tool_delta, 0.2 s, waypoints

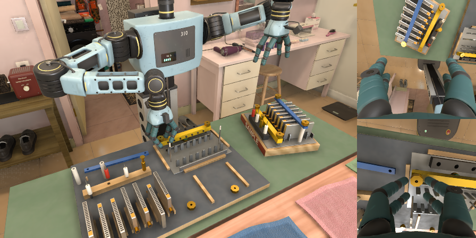R -71 534 665, 5 100 -7, 82 0 57, 31, tips 18 -23 131, 19 24 131, -19 22 131, -19 -22 131. L 342 315 875, 0 100 0, -85 0 -53, 112, tips 19 66 131, 19 -66 131, -19 -66 131, -19 66 131. Base. Camera 607, -2 56 83, 100 3 0

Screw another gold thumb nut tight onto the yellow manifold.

R507516499491500390499t500499500i500501500m500501500r500499500 L500500500500500500500 B500500500
